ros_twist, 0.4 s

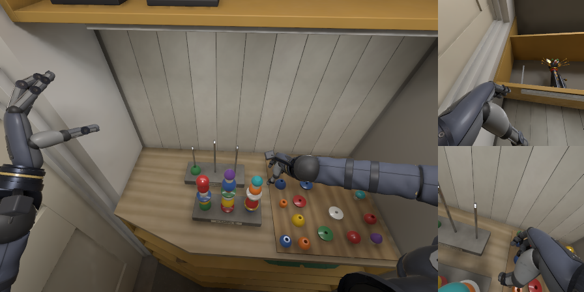R 495 -312 172, 12 28 -95, 88 -47 -3, 43, tips 15 7 124, 15 86 126, 6 44 74, -10 40 66, -21 39 60. L 517 182 554, 72 -69 -3, -41 -39 -82, 96, tips 15 12 123, 21 -106 124, 4 -106 125, -13 -107 122, -28 -104 102. Camera 127 -20 787, 66 -17 -73, -25 -97 0

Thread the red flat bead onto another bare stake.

right_twist: {linear: {x: -0.090, y: -0.178, z: -0.123}, angular: {x: -0.03, y: -0.03, z: 0.68}}
right_gripper: {position: 0.043}
right_thumb: {thumb_x: 0.000, thumb_y: 0.000, thumb_z: 0.000}
right_index: {index_x: 0.000, index_y: 0.000, index_z: 0.000}
right_middle: {middle_x: 0.000, middle_y: 0.000, middle_z: 0.000}
right_ring: {ring_x: 0.000, ring_y: 0.000, ring_z: 0.000}
right_little: {little_x: 0.000, little_y: 0.000, little_z: 0.000}
left_twist: {linear: {x: 0.000, y: 0.000, z: 0.000}, angular: {x: 0.00, y: 0.00, z: 0.00}}
left_gripper: {position: 0.096}
left_thumb: {thumb_x: 0.000, thumb_y: 0.000, thumb_z: 0.000}
left_index: {index_x: 0.000, index_y: 0.000, index_z: 0.000}
left_middle: {middle_x: 0.000, middle_y: 0.000, middle_z: 0.000}
left_ring: {ring_x: 0.000, ring_y: 0.000, ring_z: 0.000}
left_little: {little_x: 0.000, little_y: 0.000, little_z: 0.000}
